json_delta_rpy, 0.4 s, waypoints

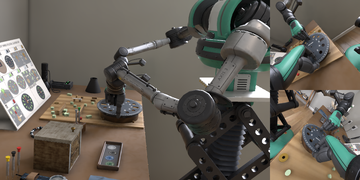R 382 -204 828, -1 7 -100, 2 100 7, 0, tips 14 42 122, 17 52 123, 6 45 63, -10 43 56, -22 41 51. L 387 -33 831, -2 -5 -100, 0 100 -5, 3, tips 17 -34 124, 17 -59 126, 6 -45 63, -10 -43 56, -22 -42 51. Base. Camera 386 1011 1206, -5 -97 -26, -99 3 10

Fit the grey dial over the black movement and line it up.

{"right": {"position": {"x": 0.2, "y": -0.1, "z": -1.3}, "rotation": {"roll": -0.1, "pitch": 0.0, "yaw": -0.1}, "thumb": {"thumb_x": 4.6, "thumb_y": 19.9, "thumb_z": -8.9}, "index": {"index_x": 3.8, "index_y": -19.1, "index_z": -9.5}, "middle": {"middle_x": 0.0, "middle_y": 0.1, "middle_z": 0.0}, "ring": {"ring_x": -0.2, "ring_y": -0.2, "ring_z": 0.5}, "little": {"little_x": 0.7, "little_y": -0.8, "little_z": 0.6}}, "left": {"position": {"x": -0.4, "y": 0.8, "z": -1.3}, "rotation": {"roll": 0.1, "pitch": 0.0, "yaw": 0.0}, "grip": 0.00, "thumb": {"thumb_x": 3.5, "thumb_y": -28.2, "thumb_z": -12.1}, "index": {"index_x": 3.8, "index_y": 26.9, "index_z": -12.9}, "middle": {"middle_x": 0.0, "middle_y": 0.0, "middle_z": -0.1}, "ring": {"ring_x": -0.3, "ring_y": 0.5, "ring_z": -0.5}, "little": {"little_x": 0.6, "little_y": 0.7, "little_z": 0.1}}}
